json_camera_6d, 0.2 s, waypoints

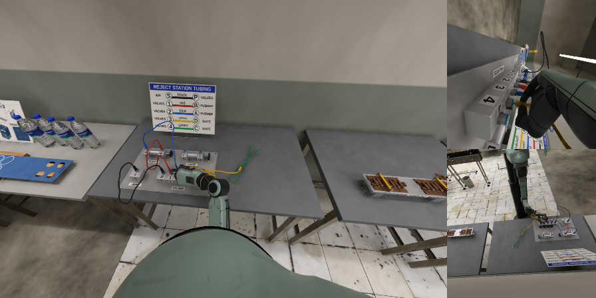R -196 109 782, -25 -31 92, -97 7 -24, 0, tips 20 43 128, 25 67 130, 8 54 76, -14 52 67. Base. Head -15 48. Camera 737, 0 -67 -74
{"arm": {"position": [-0.196, 0.109, 0.782], "rotation": [-0.014, 0.947, 0.320, -0.968, 0.068, -0.241], "gripper": 0.000, "thumb": [0.020, 0.043, 0.128], "index": [0.025, 0.067, 0.130], "middle": [0.008, 0.054, 0.076], "ring": [-0.014, 0.052, 0.067]}, "base": [0.000, 0.000, 0.000], "head": [-0.258, 0.836]}

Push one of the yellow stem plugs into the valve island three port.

{"arm": {"position": [-0.195, 0.117, 0.791], "rotation": [-0.012, 0.948, 0.317, -0.968, 0.068, -0.240], "gripper": 0.000, "thumb": [0.026, 0.066, 0.115], "index": [0.030, 0.046, 0.116], "middle": [0.008, 0.054, 0.076], "ring": [-0.014, 0.052, 0.067]}, "base": [0.000, 0.000, 0.000], "head": [-0.258, 0.836]}
